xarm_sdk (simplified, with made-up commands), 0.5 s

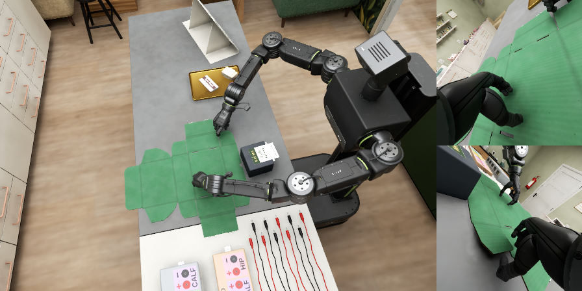R 562 -176 18, 17 17 -97, 69 68 24, 28, tips 13 11 91, 13 68 91, 5 37 62, -9 33 55, -18 32 50. L 694 63 15, 1 0 -100, -57 82 -1, 48, tips 12 -9 104, 20 -70 106, 5 -69 105, -8 -33 56, -18 -33 50. Base. Camera 679 547 1156, -6 -50 -86, -98 20 -4
right.set_servo_cartesian([562.4, -175.6, 17.5, 165.8, 0.0, 134.7])
right.set_gripper_position(297)
right.move_thumb(13.1, 11.3, 90.5)
right.move_index(13.1, 67.6, 91.1)
right.move_middle(5.0, 36.6, 62.4)
right.move_ring(-8.5, 33.4, 55.5)
right.move_little(-18.3, 32.4, 49.6)
left.set_servo_cartesian([693.7, 62.9, 14.9, -179.6, 0.4, -144.9])
left.set_gripper_position(506)
left.move_thumb(12.3, -9.0, 104.5)
left.move_index(19.6, -69.8, 105.6)
left.move_middle(4.9, -69.3, 105.3)
left.move_ring(-8.2, -33.4, 55.7)
left.move_little(-17.9, -33.1, 50.4)
base.move(0.0, 0.0, 0.0)

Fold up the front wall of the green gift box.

right.set_servo_cartesian([553.1, -161.4, 3.2, 166.0, -0.1, 134.8])
right.set_gripper_position(295)
right.move_thumb(13.0, 11.3, 90.5)
right.move_index(12.9, 67.1, 91.2)
right.move_middle(5.0, 37.3, 62.5)
right.move_ring(-8.6, 33.5, 54.9)
right.move_little(-18.1, 32.3, 49.5)
left.set_servo_cartesian([693.2, 63.2, -0.7, -180.1, 0.0, -144.9])
left.set_gripper_position(519)
left.move_thumb(14.3, -10.9, 104.4)
left.move_index(19.7, -69.8, 104.6)
left.move_middle(5.9, -76.2, 106.3)
left.move_ring(-8.2, -33.3, 55.6)
left.move_little(-17.7, -33.1, 50.6)
base.move(-0.2, -0.2, 0.0)
